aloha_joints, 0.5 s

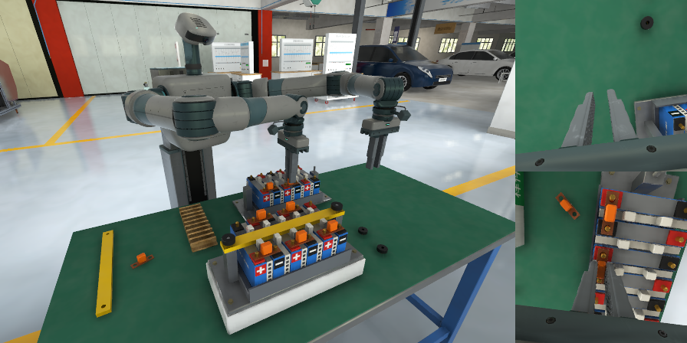R joints 94 4 -93 98 -86 87 19, 517 100 132, 0 0 -100, -96 28 0, 13. L joints 99 42 -95 79 96 -92 21, 701 329 177, -1 0 -100, -28 -96 0, 21. Torso joints 660. Base. Camera 1059 -518 538, -69 59 -42, 65 76 -2
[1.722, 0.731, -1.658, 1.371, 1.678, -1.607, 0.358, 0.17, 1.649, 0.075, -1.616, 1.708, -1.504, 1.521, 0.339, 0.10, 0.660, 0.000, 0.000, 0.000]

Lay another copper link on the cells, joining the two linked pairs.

[1.722, 0.731, -1.658, 1.372, 1.679, -1.607, 0.359, 0.17, 1.682, 0.089, -1.585, 1.718, -1.470, 1.540, 0.336, 0.22, 0.660, 0.000, 0.000, 0.000]
